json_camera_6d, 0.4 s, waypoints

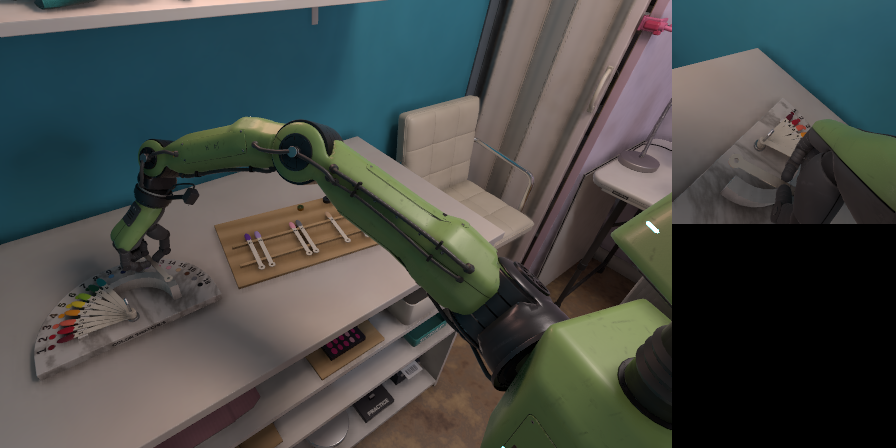R -367 80 773, 3 71 71, -74 49 -46, 0, tips 17 35 106, 19 55 108, 6 44 70, -10 41 63. Base. Camera 659, 4 -77 -64
{"arm": {"position": [-0.367, 0.080, 0.773], "rotation": [0.667, 0.513, -0.541, -0.745, 0.487, -0.456], "gripper": 0.000, "thumb": [0.017, 0.035, 0.106], "index": [0.019, 0.055, 0.108], "middle": [0.006, 0.044, 0.070], "ring": [-0.010, 0.041, 0.063]}, "base": [0.000, 0.000, 0.000]}

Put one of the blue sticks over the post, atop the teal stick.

{"arm": {"position": [-0.366, 0.080, 0.773], "rotation": [0.666, 0.511, -0.543, -0.745, 0.484, -0.458], "gripper": 0.000, "thumb": [0.017, 0.036, 0.106], "index": [0.019, 0.054, 0.108], "middle": [0.006, 0.044, 0.071], "ring": [-0.010, 0.041, 0.063]}, "base": [0.061, 0.000, 0.000]}
